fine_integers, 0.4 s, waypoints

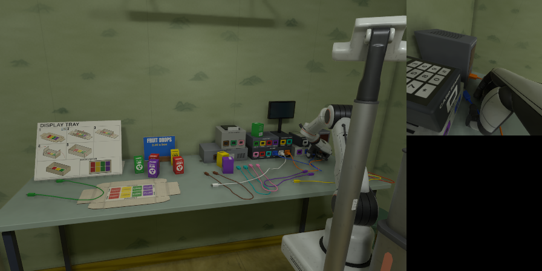R 757 -363 819, 42 -6 -91, -8 -100 3, 8, tips 24 46 154, 25 88 157, 9 62 105, -14 57 94, -30 55 85. Base. Camera -563 670 1391, 94 -21 -27, -21 -98 1
75728,-36254,81880,30236,-1089,6710,775,2418,4571,15437,2477,8795,15702,911,6157,10531,-1386,5727,9358,-3032,5549,8463,0,0,0

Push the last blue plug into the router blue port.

76071,-36122,81545,30297,-1893,6701,52,2388,4813,15494,2592,8078,15698,895,6148,10575,-1403,5769,9326,-3028,5549,8416,1,17,0
